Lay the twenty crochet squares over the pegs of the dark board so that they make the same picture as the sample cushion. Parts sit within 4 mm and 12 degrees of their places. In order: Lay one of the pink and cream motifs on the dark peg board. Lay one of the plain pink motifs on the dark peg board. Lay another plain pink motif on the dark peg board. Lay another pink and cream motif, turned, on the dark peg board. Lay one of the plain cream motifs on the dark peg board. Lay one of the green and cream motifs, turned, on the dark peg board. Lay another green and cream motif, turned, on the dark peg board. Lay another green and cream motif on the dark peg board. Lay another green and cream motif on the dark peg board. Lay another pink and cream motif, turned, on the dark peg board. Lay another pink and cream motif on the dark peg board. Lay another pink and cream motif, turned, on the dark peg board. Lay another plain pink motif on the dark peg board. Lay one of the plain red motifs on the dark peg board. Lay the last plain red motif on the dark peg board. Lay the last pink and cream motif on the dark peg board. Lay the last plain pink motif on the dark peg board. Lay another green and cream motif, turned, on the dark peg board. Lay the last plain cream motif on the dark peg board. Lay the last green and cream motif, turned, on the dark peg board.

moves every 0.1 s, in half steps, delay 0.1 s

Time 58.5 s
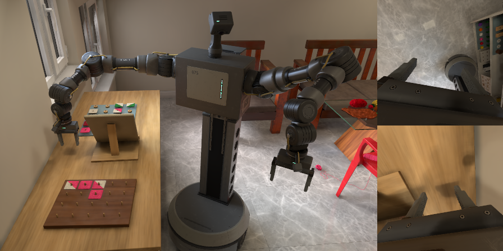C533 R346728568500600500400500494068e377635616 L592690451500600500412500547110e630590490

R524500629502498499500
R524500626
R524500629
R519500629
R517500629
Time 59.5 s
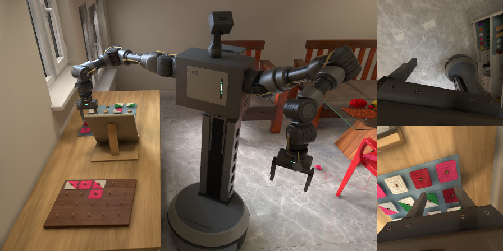C533 R353728633500600500400500493068e393641674 L592690451500600500412500547110e630590490

R482498629
R474506625
R470514622
R467522610501498502500
R468526593
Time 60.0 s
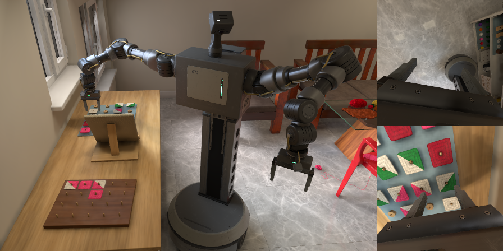C533 R348729665500600499400500493068e400634683 L592690451500600500412500547110e630590490

R473526566
R481522545
R489514521
hold
R500500500
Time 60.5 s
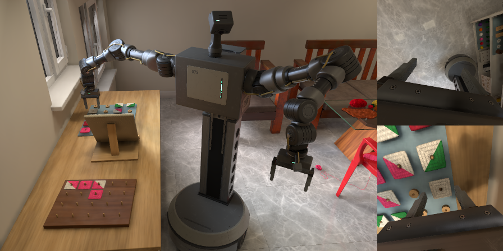C533 R342734681500600500400500491068e397636680 L591690451500600500412500547110e630590490

hold
hold
R500512500
R500522500
R500526500
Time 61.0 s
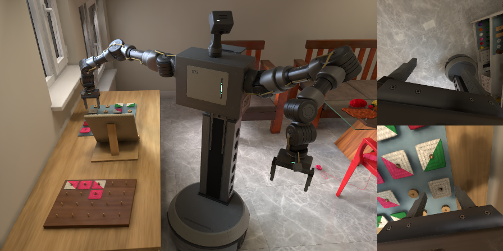C533 R342735681500600500400500492068e397636680 L592690451500600500412500547110e630590490

R500520500
R500514500
R500508500500502500472
R500504500
R500502500500500500500
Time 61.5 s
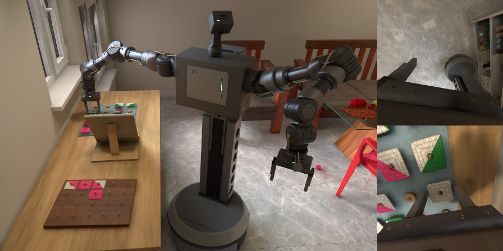C533 R342740681500600500400500492068e396638678 L592690451500600500412500547110e630590490

hold
hold
hold
R502498499
R502486499
R501472497
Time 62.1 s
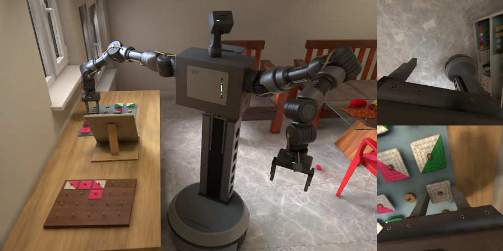C533 R342740681500600500400500492055e396638678 L592690451500600500412500547110e630590490

R504462488
R508458471e515492517
R516460446
R520466422
R524476398
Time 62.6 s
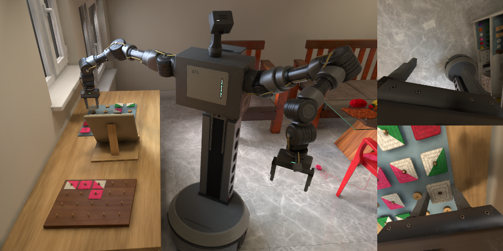C533 R343731675499600500400499492055e399635682 L592690451500600500412500547110e630590490

R522484380
R522492369499502498500
R520498365
R514500364
R510500364
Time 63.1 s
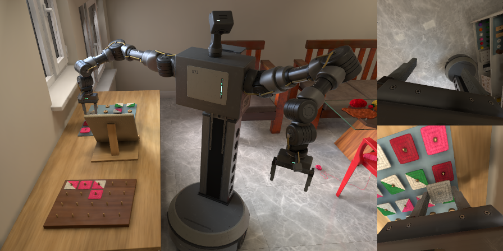C533 R349728646500600500400500493055e396635678 L592690451500600500412500547110e630590490

R505500365500500500500
R505500365
R501500362
R498500365
R494500365
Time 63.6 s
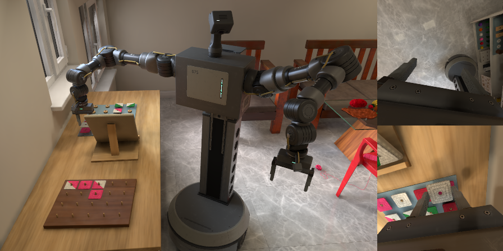C533 R351728612500600500400500493055e384639658 L592690451500600500412500547110e630590490

R491500364500502500500
R488500364e470502373
R488500364e477484366
R484498364e491472362
R483498367e502474355
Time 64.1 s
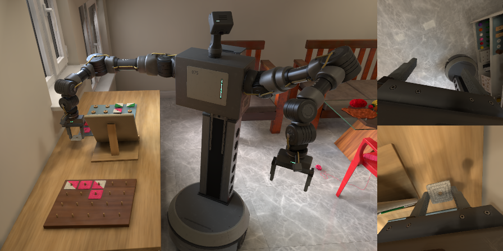C533 R349728578500600500400500494055e377641628 L591690451500600500412500547110e630590490

R480498366e514484348
R484498369
R504500366
R527502370
R553500380500502500500
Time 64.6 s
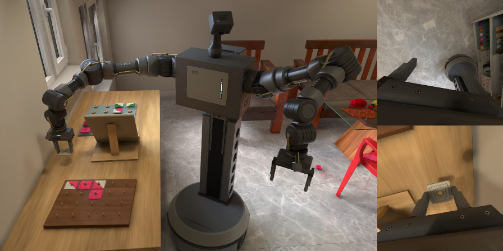C533 R347727544500600500400501494055e381639590 L591690451500600500412500547110e630590490

R572500389
R586500399
R596500405498500501500e533492444
R603500415e534486448
R607500419e537490449 Le499500498
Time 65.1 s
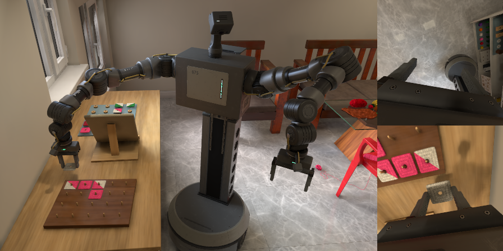C533 R365728516500600500400500495055e392640568 L592690451500600500412500547110e630590490

R611500424
R615502428e543496447
R616500430e548490444
R615510435500502500500
R606516443
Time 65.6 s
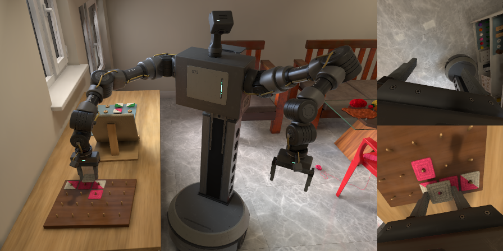C533 R393728498500600500400500495055e403638555 L592690451500600500412500547110e630590490

R591516453
R566518466
R546518479
R521510489
R507504496
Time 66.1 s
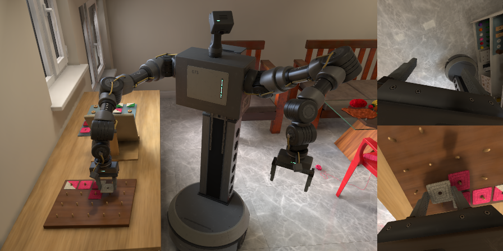C533 R414732487500600500400500496055e415642544 L592690451500600500412500547110e630590490

hold
hold
R500504500
R500512500
R500518500
R500518500
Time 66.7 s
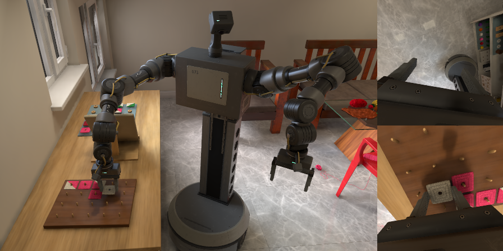C533 R415734487500600500400500496055e416643544 L592690451500600500412500547110e630590490

R498518501
R498516501
R498512501
R500508500500500500510
R500504500500500500509
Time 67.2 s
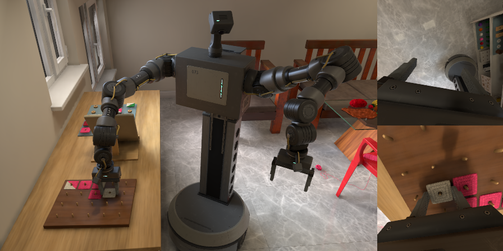C533 R415738487500600500400500496055e417646543 L592690451500600500412500547110e630590490

hold
hold
R500496500500500500504
R500486500
R498474501
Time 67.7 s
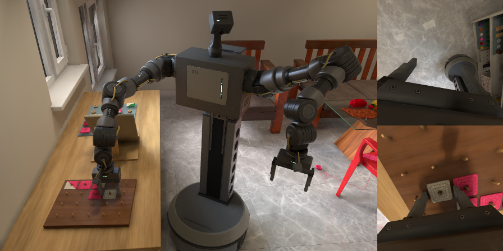C533 R415738486500600500400500496064e417646543 L592690451500600500412500547110e630590490

R487466506
R471464511
R447466517
R424472526
R402480540502502499500
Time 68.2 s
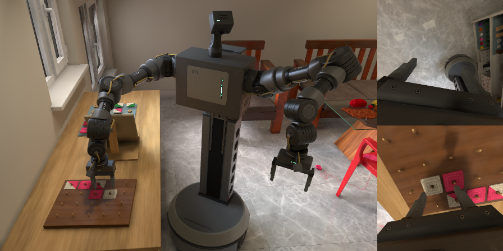C533 R407730489500600500400500496068e413641546 L592690451500600500412500547110e630590490

R388486551e458484535
R384494560500504500500e454490543
R384496567e452492548
R387498575500504500500
R394502583500504500500
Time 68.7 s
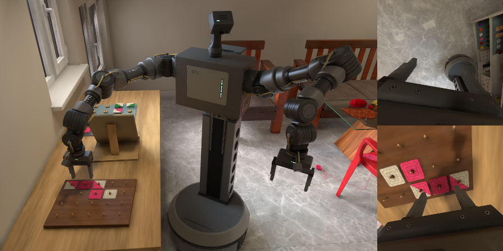C533 R379727502500600500400500498068e402638555 L592690451500600500412500547110e630590490

R404500588500506500500
R410500598500506500500
R422500605500506500500
R430500614501506502500
R442500619501508502500
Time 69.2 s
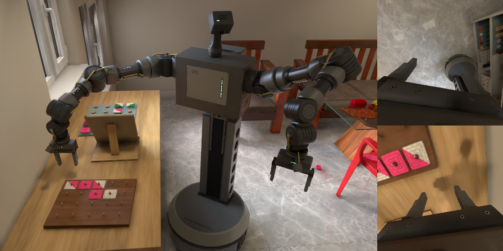C533 R356728526501600500400501503068e390638572 L592690451500600500412500547110e630590490

R452500624500508500500
R466498627500510500500e457484624
R476498632500512500500e465482630
R488500635500516500500
R496500634500518500500
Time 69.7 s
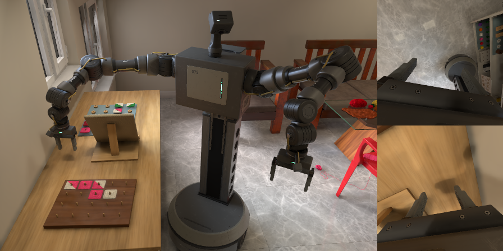C533 R346727558500600500401500512068e378635601 L592690451500600500412500547110e630590490

R509500631500520500500
R518498630500522500500
R526500632500522500500
R529500630502524499500
R534500627502524499500
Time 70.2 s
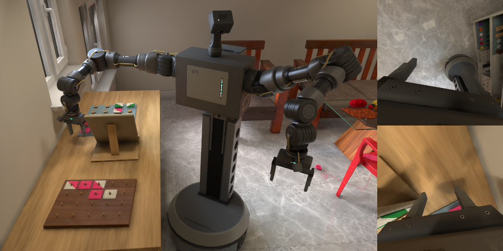C533 R349728591499600500404500529068e378636636 L592690451500600500412500547110e630590490

R539500627502526499500
R544500623499526498500e556526623
R547502624499528498500
R551502624500530500500e568512613
R551500624502530499500e570484600
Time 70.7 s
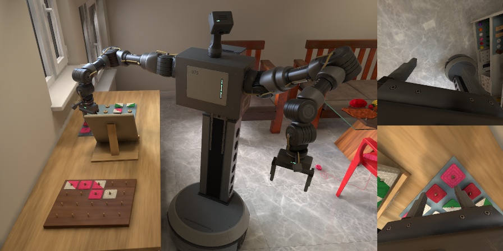C533 R360728622500600500414500551068e389642668 L592690451500600500412500547110e630590490

R553498623502532499500e573456594
R553498620500534500500e576442580
R555498619500534500500e580446575
R556498620500536500500e587464571
R558500619500538500500e596482570
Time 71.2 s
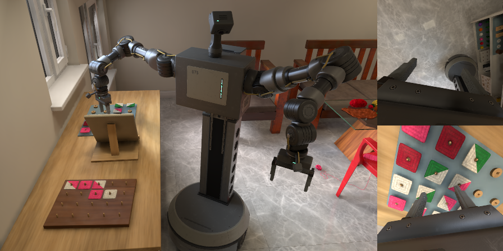C533 R373727653500600500432500573068e408632691 L592690451500600500412500547110e630590490

R560502618500538500500e600490565
R562500615500538500500e599490556
R563500616500540500500e598490547
R562508615500542500500e593496539
R560514611500542500500e586502531
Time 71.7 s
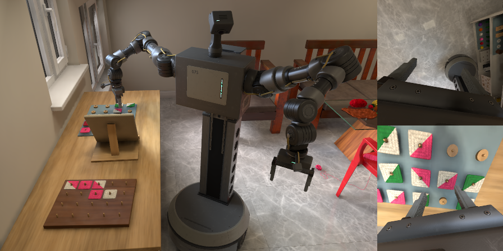C533 R387728683500600500461500592068e432629707 L592690451500600500412500547110e630590490

R557522599499540498500
R548526585499534498500e548492513
R535526563502526499500e521480503
R524522542503516501500e503478498
R512514519501508502500
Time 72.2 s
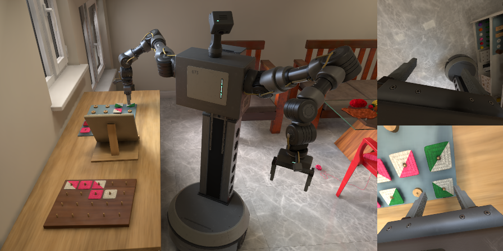C533 R399733704500600500489500599068e447627712 L592690451500600500412500547110e630590490

R504506507
hold
hold
hold
R499510498
R500520500500502500500
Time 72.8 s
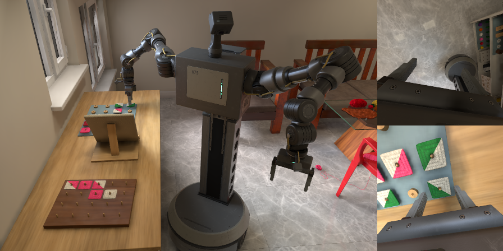C533 R400735706500600500491500600068e448626712 L592690451500600500412500547110e630590490

R500524500
R498522501
R498514501
R500508500502500499472
hold
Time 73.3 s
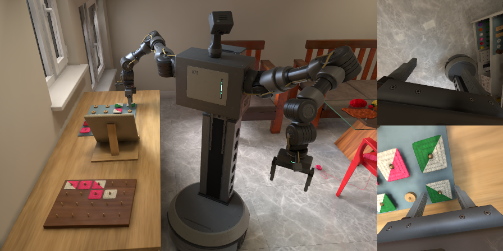C533 R400740706500600500492500600068e447630712 L592690451500600500412500547110e630590490

hold
hold
R500498500
R500488500
R499474498e498470497
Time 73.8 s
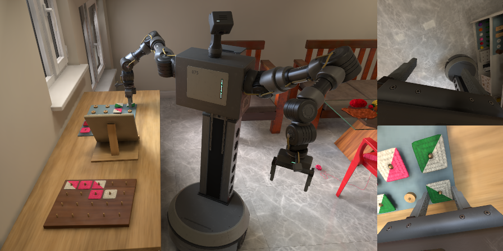C533 R400740706500600500492500600055e446630712 L592690451500600500412500547110e630590490

R493462488500494500500e488450491
R484456475500488500500e474450485
R473460449499480498500
R460468428497472499500
R448476410498464501500
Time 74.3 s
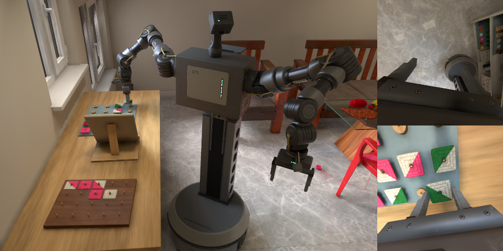C533 R396730699501600500482500598055e442621709 L592690451500600500412500547110e630590490

R442484395500458500500
R437492384500456500500
R436498378500456500500
R438500378500458500500e410522450
R439500380500460500500e412528446
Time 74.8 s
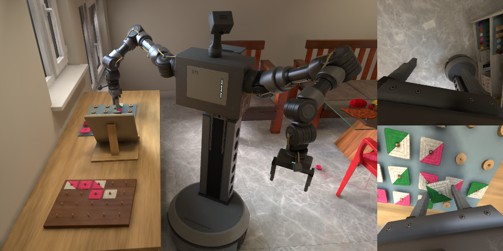C533 R382728671501600500448500586055e423619700 L592690451500600500412500547110e630590490

R439500380500462500500e413530439
R440500377500462500500e416528432
R443500375500464500500e418536426
R444500377500466500500e425542424
R445498374498468501500e427544413
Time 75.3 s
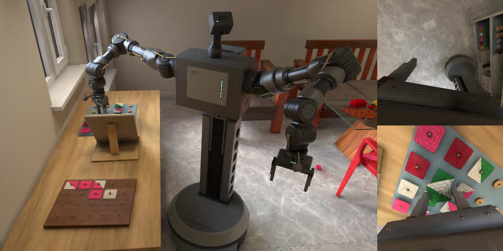C533 R367728640501600500423500564055e401627684 L592690451500600500412500547110e630590490

R448500375499468503500e433550407
R451500375501470502500
R451500373500470500500
R456500372500472500500
R456500369500472500500
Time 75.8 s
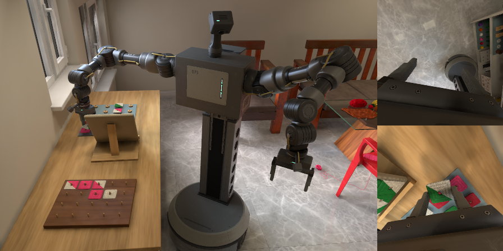C533 R355728609501600500409501541055e385638660 L592690451500600500412500547110e630590490

R460500367501474502500e465530371
R467502367501476502500e470504365
R472500364499478503500e477486361
R476498367499478503500e488478359
R485498366500480500500e501472351
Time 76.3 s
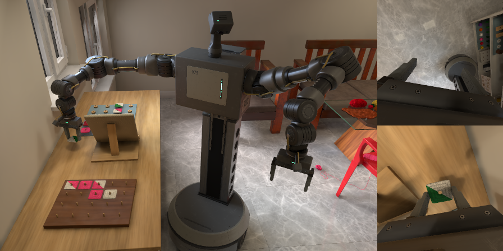C533 R346728575500600500402500521055e377643627 L591690451500600500412500547110e630590490

R492498366500482500500e517472350
R503498364498484501500e525486355
R517500365499486503500e536502362
R536500369501490502500
R550500377500492500500
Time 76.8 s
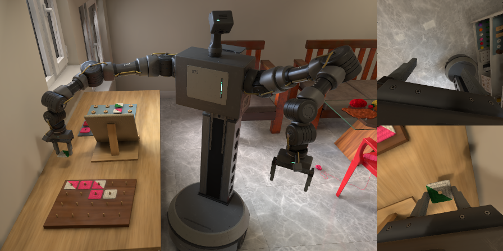C533 R347728541500600500400500506055e381639590 L592690451500600500412500547110e630590490

R569498384500492500500
R585502395500492500500
R601500409498494501500e532490449
R612500423498494501500e522484467 Le500500500
R621498437499494498500e515488474
